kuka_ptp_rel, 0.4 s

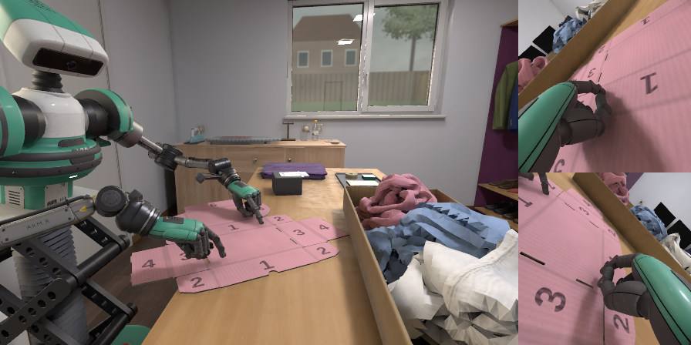R joints 22 53 -30 124 27 -51 30, 511 -161 814, 27 9 -96, 89 36 29, 0, tips 32 78 95, 28 97 125, 5 41 64, -10 37 59, -22 37 55. L joints 39 50 -43 105 50 -40 5, 569 142 792, 24 -16 -96, -78 55 -29, 0, tips 33 -78 94, 28 -110 121, 5 -40 64, -10 -38 59, -22 -38 55. Torso joints 201. Base. Camera 709 -684 1131, -13 97 -21, 99 13 -1

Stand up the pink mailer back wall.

R: PTP_REL {A1 3.28, A2 19.39, A3 1.49, A4 -1.05, A5 36.93, A6 3.22, A7 -26.43}
R: SET_index({index_x 0.8, index_y 10.3, index_z -3.0})
L: PTP_REL {A1 0.00, A2 0.02, A3 -0.02, A4 -0.08, A5 0.10, A6 0.07, A7 -0.08}
